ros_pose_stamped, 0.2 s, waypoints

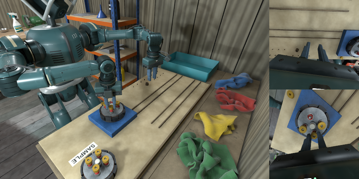R 489 -35 123, 0 0 -100, 69 73 0, 21. L 523 247 163, 1 -1 -100, -20 -98 1, 28. Base. Camera 917 -359 567, -54 63 -56, 76 65 -1
right_pose: {position: {x: 0.4895, y: -0.0346, z: 0.1228}, orientation: {x: -0.370, y: -0.929, z: 0.000, w: 0.000}}
right_gripper: {position: 0.0215}
left_pose: {position: {x: 0.5226, y: 0.2470, z: 0.1635}, orientation: {x: 0.995, y: -0.100, z: 0.003, w: 0.003}}
left_gripper: {position: 0.0279}
base: {forward: 0.0000, left: 0.0000, turn_left: 0.000}

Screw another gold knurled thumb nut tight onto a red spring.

right_pose: {position: {x: 0.4895, y: -0.0345, z: 0.1239}, orientation: {x: -0.608, y: -0.794, z: 0.004, w: 0.000}}
right_gripper: {position: 0.0005}
base: {forward: 0.0001, left: 0.0001, turn_left: 0.000}
